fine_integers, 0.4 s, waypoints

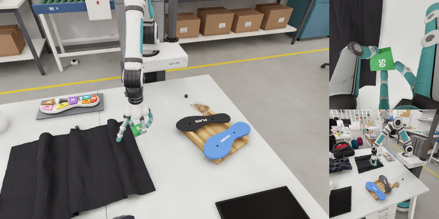R 500 -138 114, 1 1 -100, 65 76 1, 47, tips 0 -31 147, 104 -34 137, 18 25 146, -19 26 146, -104 -33 136. Base. Camera 1130 -211 765, -72 22 -66, 28 96 2
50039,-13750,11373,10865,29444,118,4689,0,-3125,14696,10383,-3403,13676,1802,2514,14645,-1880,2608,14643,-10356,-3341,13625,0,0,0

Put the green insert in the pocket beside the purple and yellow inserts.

40520,-22940,11369,17438,26149,-65,3247,0,-2786,14589,10309,-3405,13649,1717,2372,14637,-1734,2355,14559,-10318,-3319,13654,-9,-2,1
